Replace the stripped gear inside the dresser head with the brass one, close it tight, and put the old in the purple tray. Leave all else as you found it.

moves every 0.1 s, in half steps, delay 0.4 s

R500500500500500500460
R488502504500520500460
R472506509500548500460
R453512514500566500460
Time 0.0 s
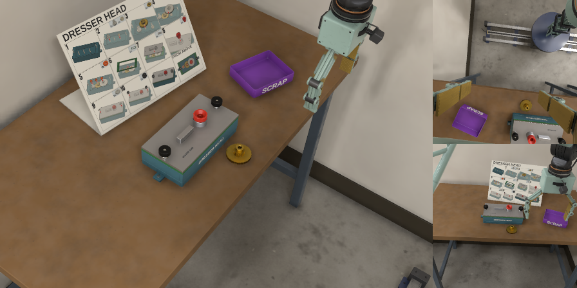C547 R593750532500600500443500418176e610588445

R439514518500570500460
R428516521500570500460
R424514521500568500460
R424516521501568502460
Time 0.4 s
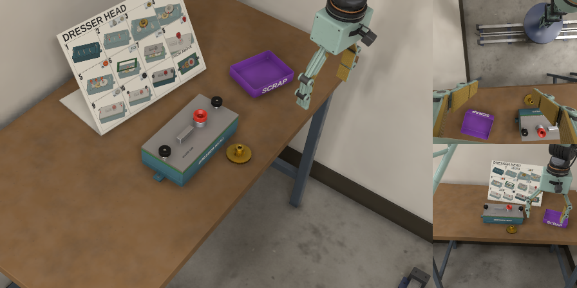C547 R587751534500600500420500440134e606590447

R425516523501570502460
R425516523501570502471
R425518523504568502500
R424520521504568502500
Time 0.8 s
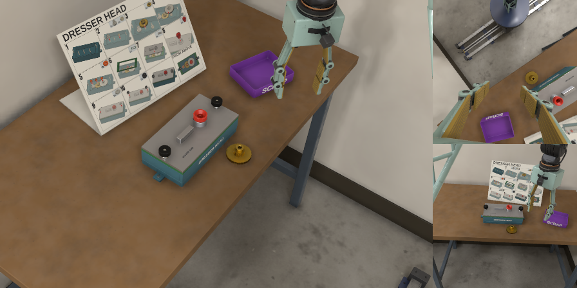C547 R571754539501600499400501491077e597596452

R425520520502570503500
R427522522502570503500
R427524522502570503500
R427528522502570503500
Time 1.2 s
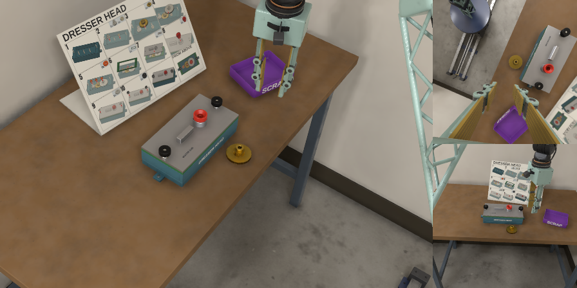C547 R554758544501600499410501543048e587603456

R431532521502570503500
R440534517502570503500
R452536516502568503500
R467536509504568502500
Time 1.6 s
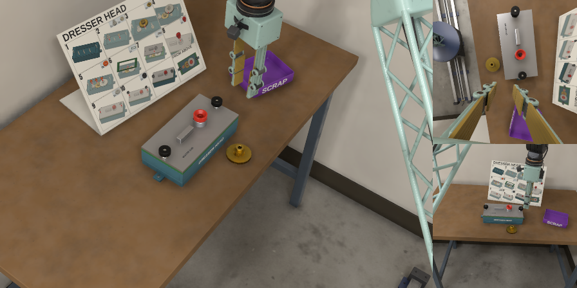C547 R537763549501600499446501584048e577612461

R482534506503570500500
R494522502502550503500
R498510501502522503500
hold
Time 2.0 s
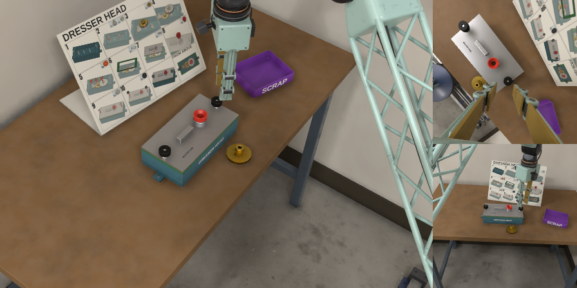C547 R526771552501600499497501600048e570620465

hold
R501502502
R497516502500498500500
R495530504
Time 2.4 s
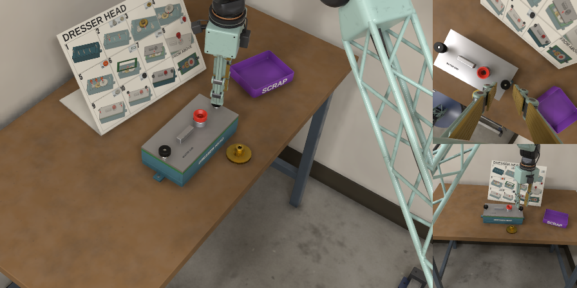C547 R525774552500600500521500598048e569622466

R497534502
R498524501
R500512500
hold
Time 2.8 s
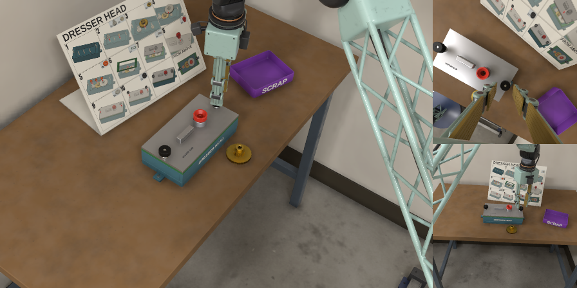C547 R525778553500600500520500598048e568624468

hold
R500500500500500500470
hold
hold
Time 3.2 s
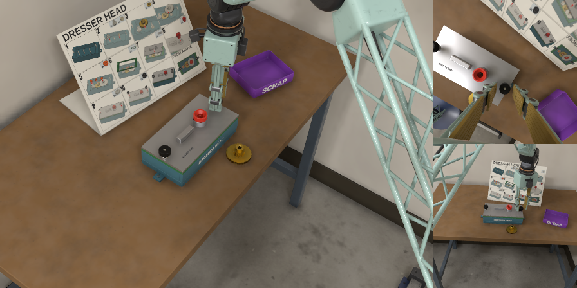C547 R525781553500600500520500598048e567626469

hold
hold
hold
hold
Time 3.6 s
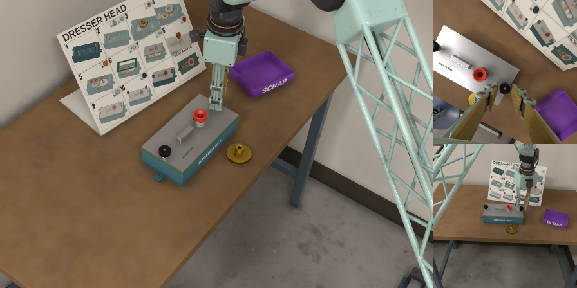C547 R525781553500600500520500598029e567626469

hold
R500500500501466502500
R500500500500430500500
R500500500500420500500
R499500498500422500500
R499500498500422500500
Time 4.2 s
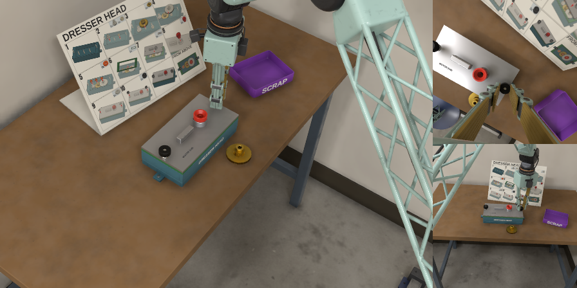C547 R525781553500600500517500599028e568625469

R500500497500420500500
R500500497500420500500
R500500497500422500500
R500500497500422500500
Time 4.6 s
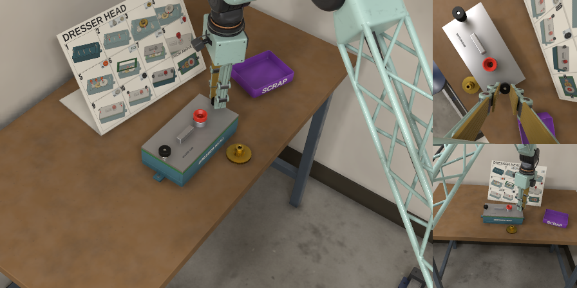C547 R525781553500600500457500590028e568626469

R501500494500422500500
R501500494500422500500
R502500496500420500500
R504500495500420500500
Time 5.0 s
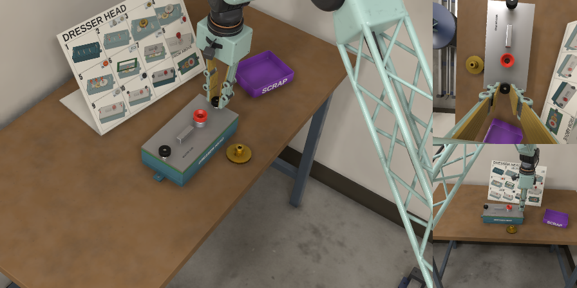C547 R525781553500600500413500549028e568626469

R504500495500422500500
R504500495499422498500
R504500495498420497500
R504500495499420498500
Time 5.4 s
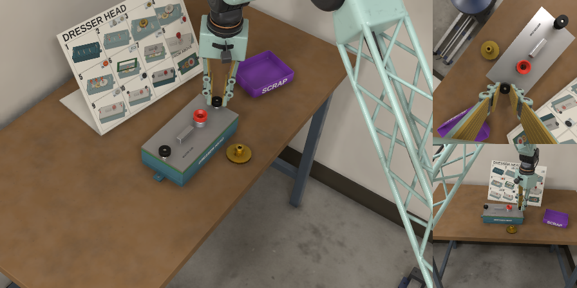C547 R524781553500600501401500489028e568625469

R505500496499422498500
R506500495500422497500
R506500495500422497500
R506500498500420497500
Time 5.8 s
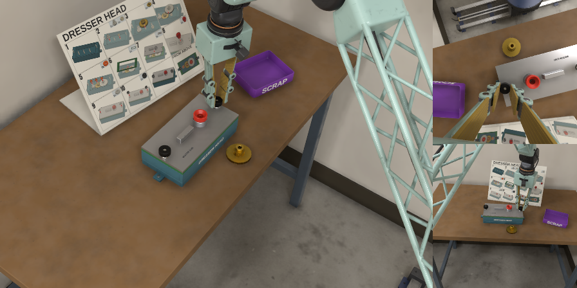C547 R524781553499600501425500433028e568625469

R506500498500420497500
R506500498500422497500
R507500500500422497500
R507500500500422497500
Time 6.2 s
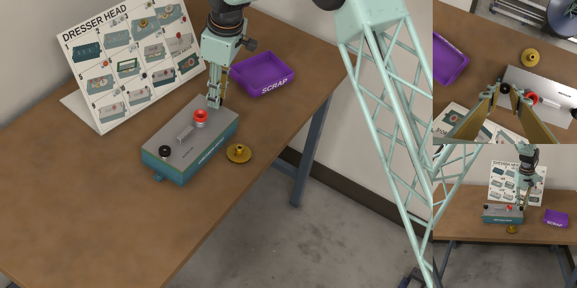C547 R524781553499600500477500403028e568625469

R507500500502422496500
R506500501503422498500
R506500501502422499500
R507500502502420499500
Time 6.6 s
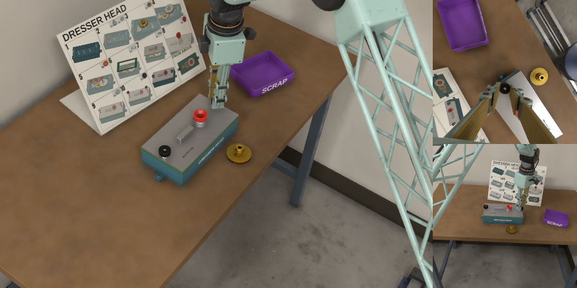C547 R524781553499600499538500408028e568626469

R507500502502420499500
R505500504502422499500
R505500504502422499511
R504500502502442499500
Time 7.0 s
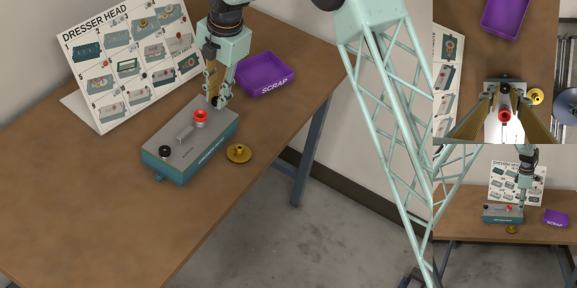C547 R524781552499600500584500446028e568625469

R504500502502476499500
hold
hold
R498500501500522500500
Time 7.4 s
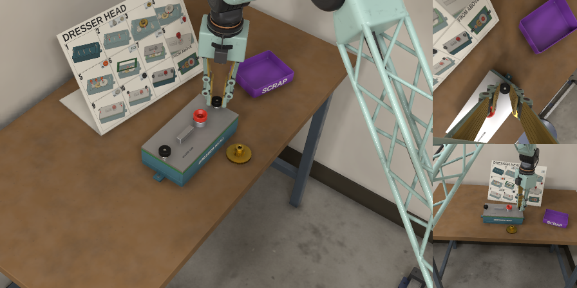C547 R525781553500600500600500503035e568625469

R498500501500554500500
R500500500500572500500
R500500500500578500500
R500500500500578500500
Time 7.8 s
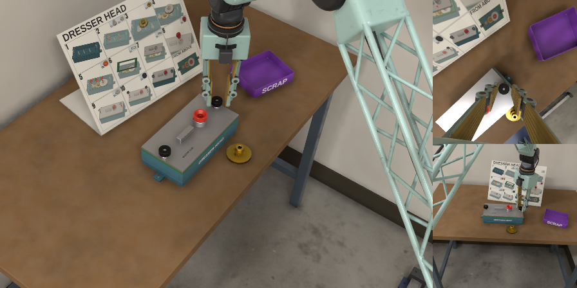C547 R525781553500600500600500506040e568625469

R500500500500578500500
R500500500500578500500
R500500500500578500500
R500500500500576500500
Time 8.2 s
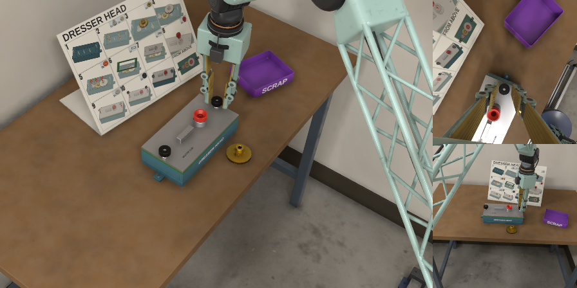C547 R525781553500600500588500453040e568625469

R500500500500576500500
R500500500500576500500
R500500500500576500500
R500500500500578500500
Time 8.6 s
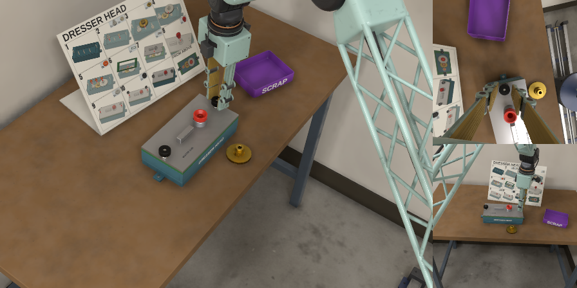C547 R525781553500600500545500411040e568625469

R500500500500578500500
R500500500500576500500
R500500500500576500500
R500500500500578500500
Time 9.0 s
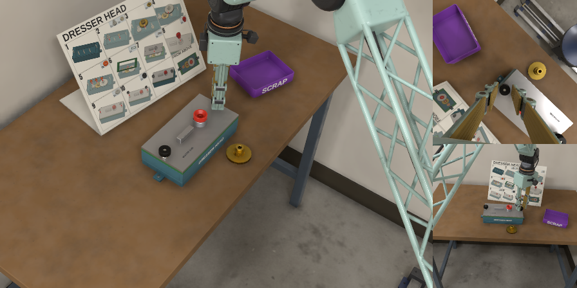C547 R525781553500600500487500401040e568625469

R500500500500578500500
R499500498500576500500
R500500500500576500500
R500500500500576500500
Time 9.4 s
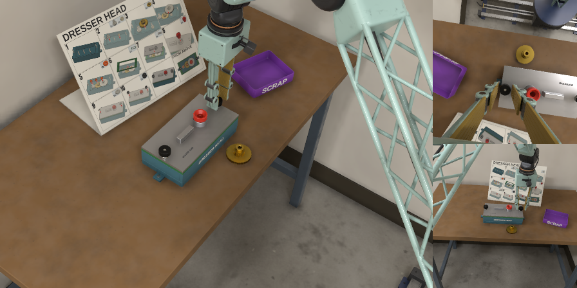C547 R525781553500600500433500426040e568625469

R500500500500576500500
R500500500500578500500
R500500500500578500500
R500500500501576502500
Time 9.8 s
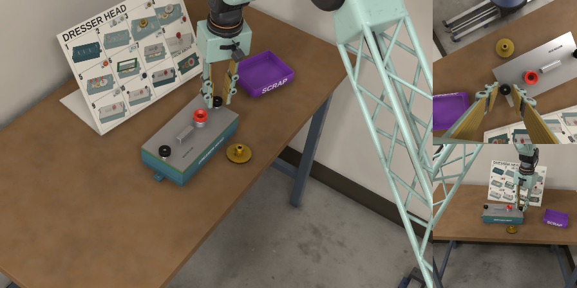C547 R525781553500600500403500477040e567625469

R500500500501576502500
R500500500498578501500
R500500500498576501500
R500500500500576500500
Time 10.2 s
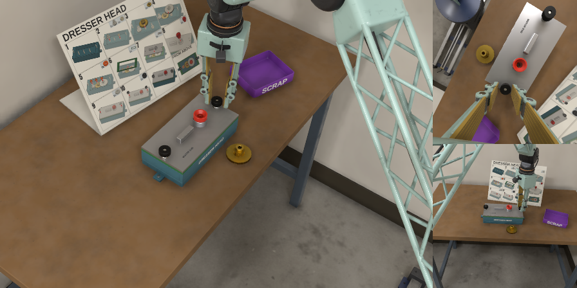C547 R525781553500600500407500537040e567625468

R500500500500576500500
R500500500500576500500
R500500500500578500500
R500500500500578500500
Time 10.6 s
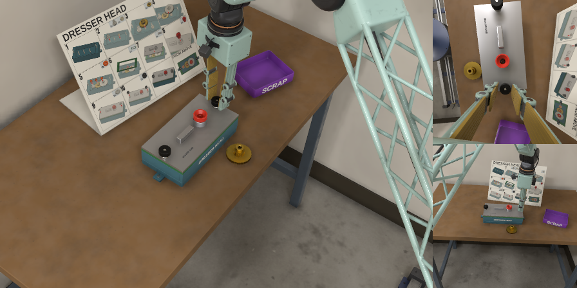C547 R525781553500600500444500583040e568625469

R500500500500576500500
R500500500500576500500
R500500500500578500500
R500500500500568500500
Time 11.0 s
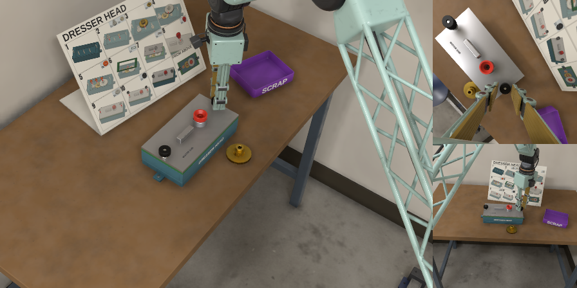C547 R525781553500600500501500600040e568625469

R500500500500536500500
hold
R500502500500500500500
hold
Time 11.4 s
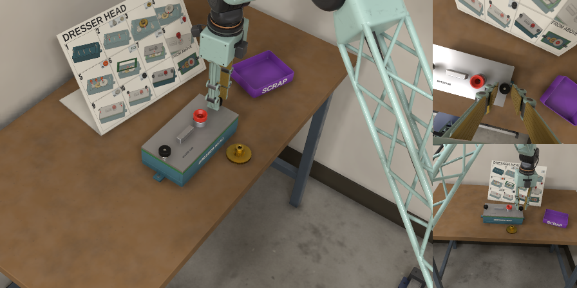C547 R525781553500600500557500582040e568625469

hold
R500500500500500500478
hold
hold
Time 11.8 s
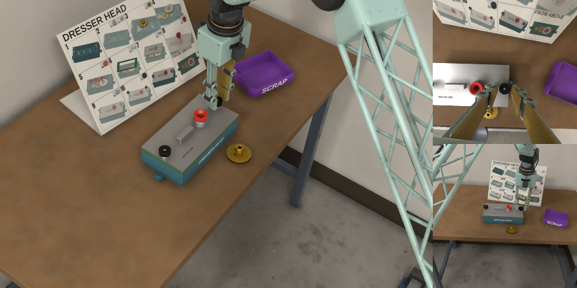C547 R525781553500600500565500576040e568625469

hold
R501498502500490500500
R501498502500460500500
R501498502500432500500
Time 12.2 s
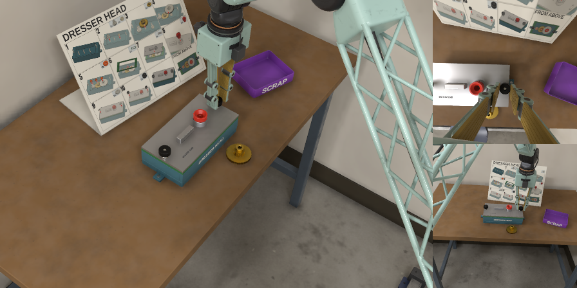C547 R525781553500600500565500576030e568625469

R500498500500422500500
R500498500500422500500
R500498500500424500500
R500498500500424500500
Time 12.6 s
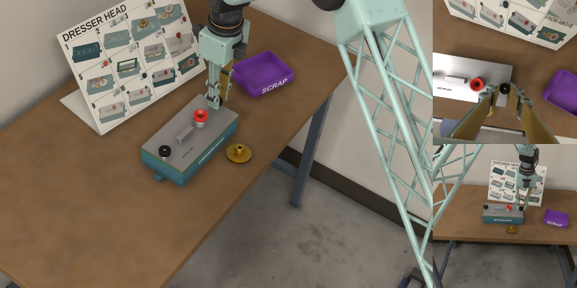C547 R525781553500600500541500591029e568625469

R500498500500422500500
R500498500500422500500
R500498497500424500500
R500498497500424500500
